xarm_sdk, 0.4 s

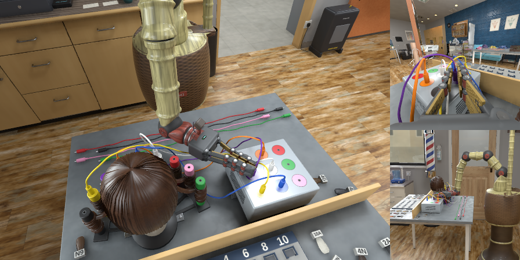R 721 103 130, 73 68 -3, 68 -73 1, 12. Base. Camera 1037 -115 674, -66 14 -74, 23 97 -2
arm.set_servo_cartesian([721.5, 103.0, 129.7, 160.4, -88.3, 62.3])
arm.set_gripper_position(76)
base.move(0.0, 0.0, 0.0)

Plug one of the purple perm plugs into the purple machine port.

arm.set_servo_cartesian([720.4, 102.9, 130.0, 163.6, -88.2, 59.2])
arm.set_gripper_position(175)
base.move(-0.1, 0.0, 0.0)
